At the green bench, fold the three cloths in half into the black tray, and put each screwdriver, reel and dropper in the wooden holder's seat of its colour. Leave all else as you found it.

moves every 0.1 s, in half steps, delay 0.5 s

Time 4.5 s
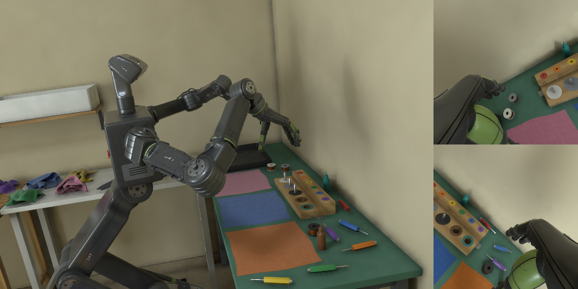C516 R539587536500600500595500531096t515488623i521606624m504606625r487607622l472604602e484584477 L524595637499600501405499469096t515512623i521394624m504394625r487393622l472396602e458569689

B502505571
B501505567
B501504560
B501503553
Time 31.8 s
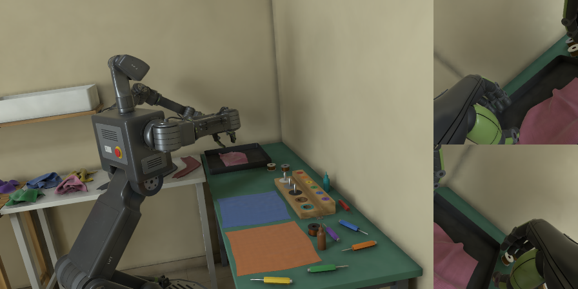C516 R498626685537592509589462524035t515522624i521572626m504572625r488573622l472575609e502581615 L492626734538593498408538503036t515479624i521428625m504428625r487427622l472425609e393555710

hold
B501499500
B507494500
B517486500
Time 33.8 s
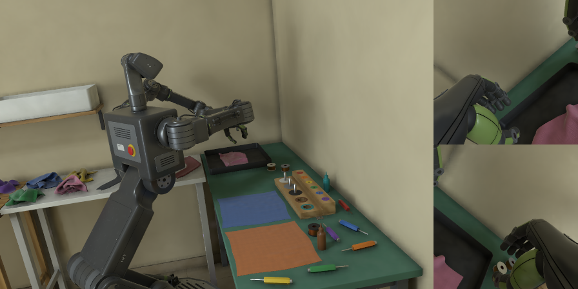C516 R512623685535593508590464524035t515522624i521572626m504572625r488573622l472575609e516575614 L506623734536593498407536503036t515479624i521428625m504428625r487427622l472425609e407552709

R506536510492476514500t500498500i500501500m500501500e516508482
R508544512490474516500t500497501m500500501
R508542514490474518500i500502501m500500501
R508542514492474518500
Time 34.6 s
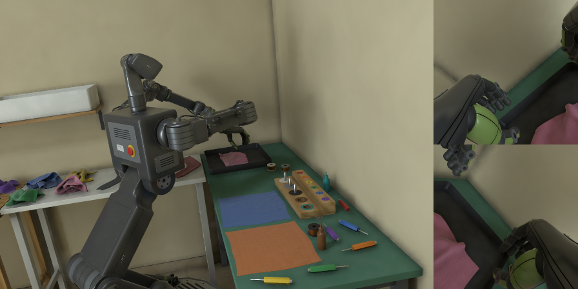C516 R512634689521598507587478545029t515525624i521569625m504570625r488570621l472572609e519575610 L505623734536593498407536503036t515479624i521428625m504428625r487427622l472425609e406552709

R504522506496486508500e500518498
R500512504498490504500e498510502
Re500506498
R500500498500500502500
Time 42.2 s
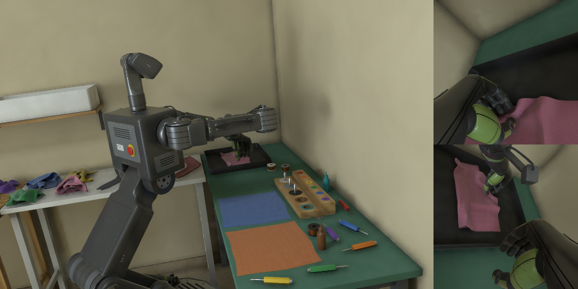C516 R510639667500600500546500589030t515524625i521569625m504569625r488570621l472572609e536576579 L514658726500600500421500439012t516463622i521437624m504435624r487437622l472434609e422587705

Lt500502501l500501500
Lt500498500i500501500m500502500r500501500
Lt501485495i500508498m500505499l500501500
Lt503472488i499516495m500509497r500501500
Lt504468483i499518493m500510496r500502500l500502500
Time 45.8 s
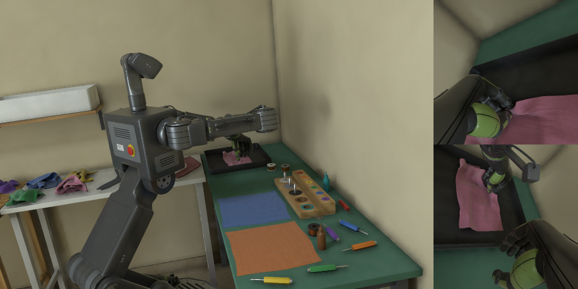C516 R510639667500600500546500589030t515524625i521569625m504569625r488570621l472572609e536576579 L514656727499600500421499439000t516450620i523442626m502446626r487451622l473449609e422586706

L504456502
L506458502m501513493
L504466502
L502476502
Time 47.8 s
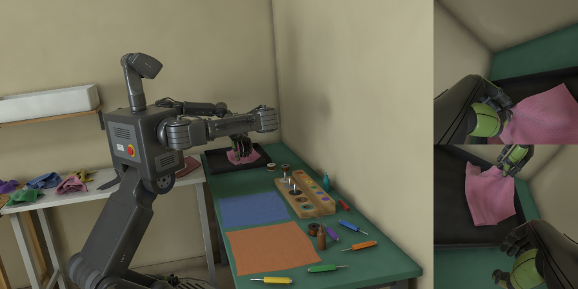C516 R510639667500600500546500589030t515524625i521569625m504569625r488570621l472572609e536576579 L516638728499600500421499439000t517450621i523441626m503447626r487451622l473450609e422577706

L504434480502500498500
L504432478502502498500
L504432480502502498500
L504434482502502498500
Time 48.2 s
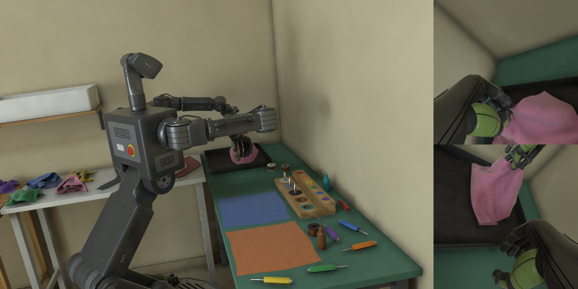C516 R510639667500600500546500589030t515524625i521569625m504569625r488570621l472572609e536576579 L517627725502600501421502439000t517450621i523441626m503447626r487451622l473450609e421572707

L504436482502504498500
L504434480
L504436480502504498500
L506440482
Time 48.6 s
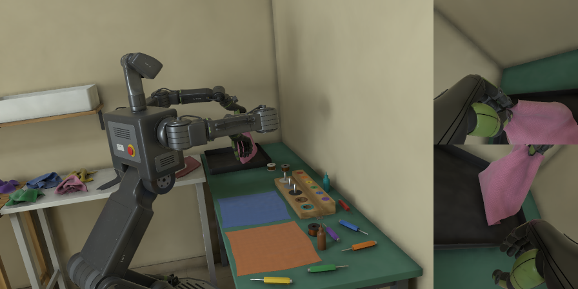C516 R510639667500600500546500589030t515524625i521569625m504569625r488570621l472572609e536576579 L518613721503600503421504439000t517450621i523441626m503447626r487451622l473450609e420565707

L504448486500502498500
L502462490500502498500
L500478494
L498490498
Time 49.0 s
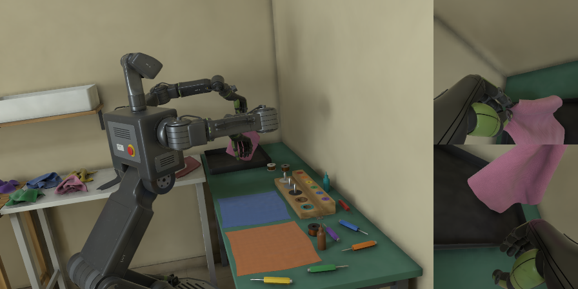C516 R510639667500600500546500589030t515524625i521569625m504569625r488570621l472572609e536576579 L519599717505600504419506441000t517450621i523441626m503447626r487451622l473450609e421559705

L498496498
hold
hold
hold
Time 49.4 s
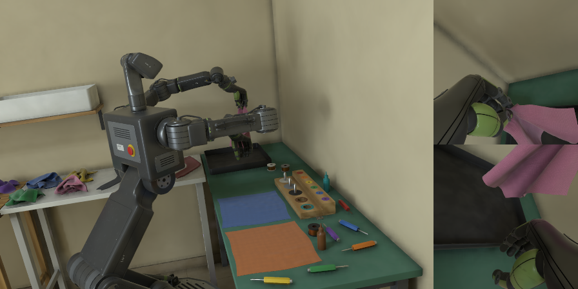C516 R510639667500600500546500589030t515524625i521569625m504569625r488570621l472572609e536576579 L521589714506600504418507443000t517450621i523441626m503447626r487451622l473450609e422554703

hold
hold
hold
hold
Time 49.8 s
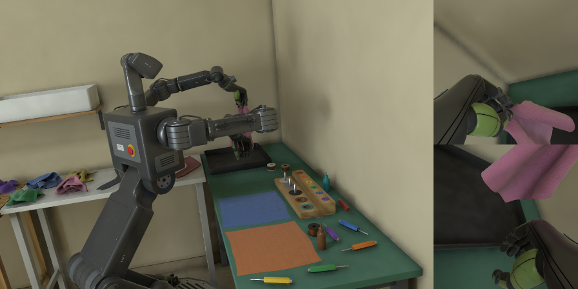C516 R510639667500600500546500589030t515524625i521569625m504569625r488570621l472572609e536576579 L521589714506600504418507443000t517450621i523441626m503447626r487451622l473450609e422553703

hold
hold
hold
hold
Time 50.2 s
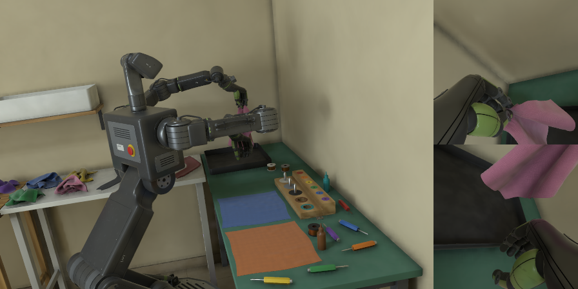C516 R510639667500600500546500589030t515524625i521569625m504569625r488570621l472572609e536576579 L521589714506600504418507443000t517450621i523441626m503447626r487451622l473450609e422553703

hold
hold
hold
hold
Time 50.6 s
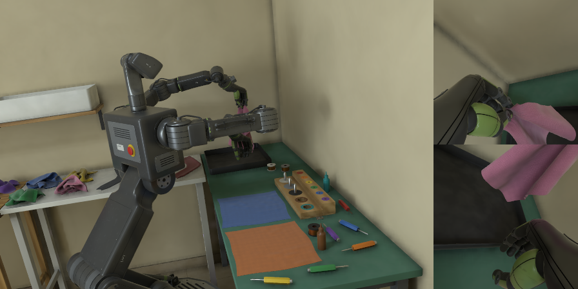C516 R510639667500600500546500589030t515524625i521569625m504569625r488570621l472572609e536576579 L521589714506600504418507443000t517450621i523441626m503447626r487451622l473450609e422553703

hold
hold
hold
hold
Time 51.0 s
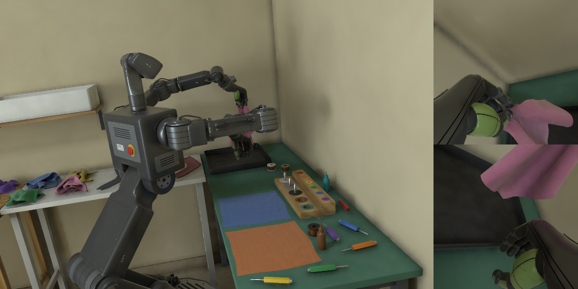C516 R510639667500600500546500589030t515524625i521569625m504569625r488570621l472572609e536576579 L521589714506600504418507443000t517450621i523441626m503447626r487451622l473450609e422553703

hold
hold
hold
hold
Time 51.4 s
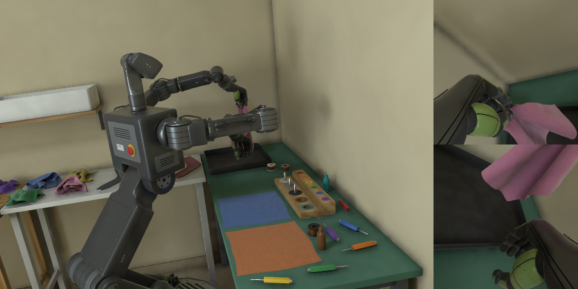C516 R510639667500600500546500589030t515524625i521569625m504569625r488570621l472572609e536576579 L521589714506600504418507443000t517450621i523441626m503447626r487451622l473450609e422553703

hold
hold
hold
hold
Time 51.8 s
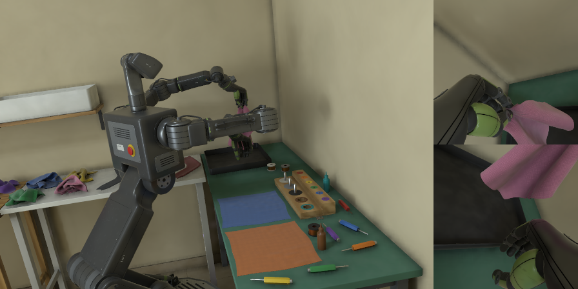C516 R510639667500600500546500589030t515524625i521569625m504569625r488570621l472572609e536576579 L521589714506600504418507443000t517450621i523441626m503447626r487451622l473450609e422553703

hold
hold
hold
hold
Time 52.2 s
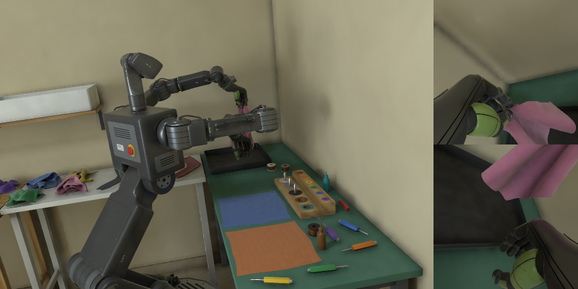C516 R510639667500600500546500589030t515524625i521569625m504569625r488570621l472572609e536576579 L521589714506600504418507443000t517450621i523441626m503447626r487451622l473450609e422553703

hold
hold
hold
hold
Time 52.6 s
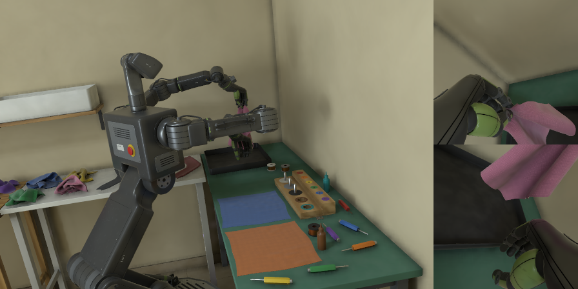C516 R510639667500600500546500589030t515524625i521569625m504569625r488570621l472572609e536576579 L521589714506600504418507443000t517450621i523441626m503447626r487451622l473450609e422553703

hold
hold
hold
hold
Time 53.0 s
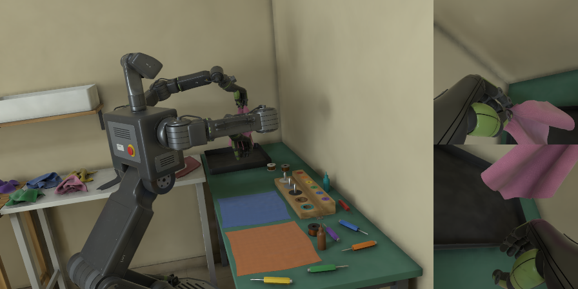C516 R510639667500600500546500589030t515524625i521569625m504569625r488570621l472572609e536576579 L521589714506600504418507443000t517450621i523441626m503447626r487451622l473450609e422553703

hold
hold
hold
hold
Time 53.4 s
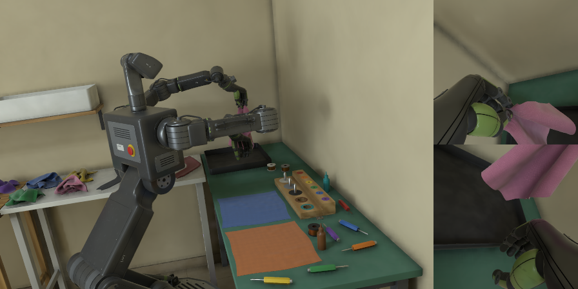C516 R510639667500600500546500589030t515524625i521569625m504569625r488570621l472572609e536576579 L521589714506600504418507443000t517450621i523441626m503447626r487451622l473450609e422553703

hold
hold
hold
hold
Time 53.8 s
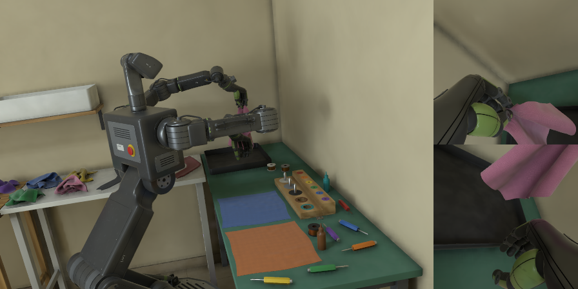C516 R510639667500600500546500589030t515524625i521569625m504569625r488570621l472572609e536576579 L521589714506600504418507443000t517450621i523441626m503447626r487451622l473450609e422553703

hold
hold
hold
hold
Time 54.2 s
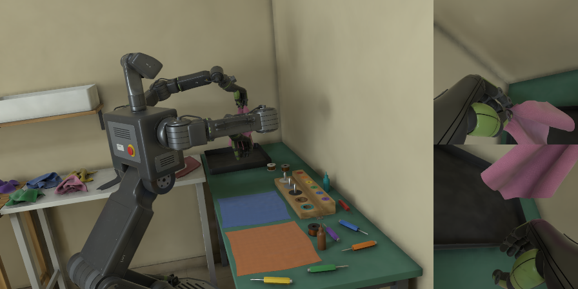C516 R510639667500600500546500589030t515524625i521569625m504569625r488570621l472572609e536576579 L521589714506600504418507443000t517450621i523441626m503447626r487451622l473450609e422553703

hold
hold
hold
hold
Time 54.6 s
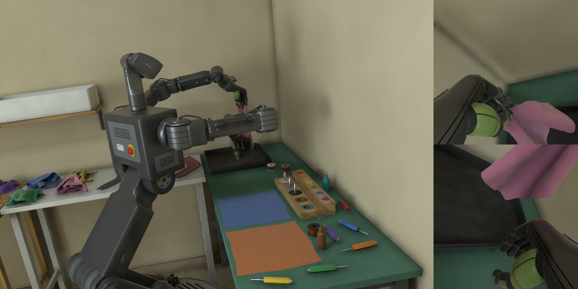C516 R510639667500600500546500589030t515524625i521569625m504569625r488570621l472572609e536576579 L521589714506600504418507443000t517450621i523441626m503447626r487451622l473450609e422553703

L496502500
L492508500
L486520500
L482530500
L476538500500498500500
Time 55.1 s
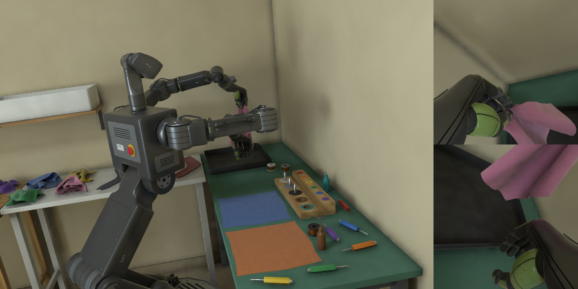C516 R510639667500600500546500589030t515524625i521569625m504569625r488570621l472572609e536576579 L521589714506600504418507443000t517450621i523441626m503447626r487451622l473450609e422553703

L474542498
L470542498500498500500
L468540500
L464536500500498500500
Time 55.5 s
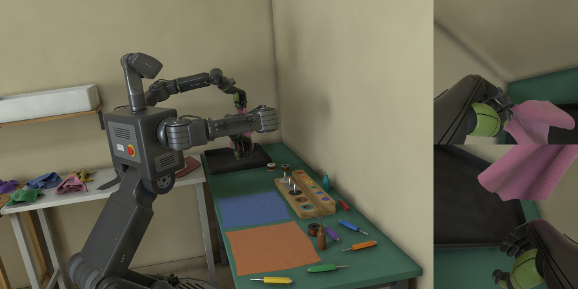C516 R510639667500600500546500589030t515524625i521569625m504569625r488570621l472572609e536576579 L519592714506600504418508443000t517450621i523441626m503447626r487451622l473450609e420554704

L462536498
L460534498
L460534498500498500500
L460534498
